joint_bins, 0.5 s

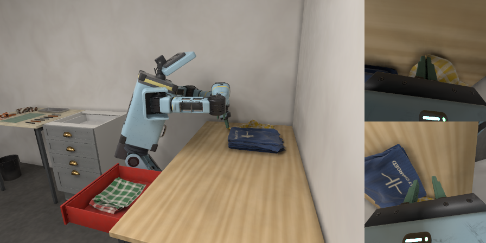R joints 111 31 -80 103 89 -96 19, 484 -108 1013, 4 4 -100, -79 61 -1, 33. L joints 105 24 -99 71 85 -64 9, 627 128 855, 18 -14 -97, 63 77 1, 2. Torso joints 440. Base. Camera -40 -1550 1448, 16 94 -29, 98 -18 -5

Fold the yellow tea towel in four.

124 122 127 118 123 135 103 77 132 153 121 168 125 124 133 0 129 128 128 128
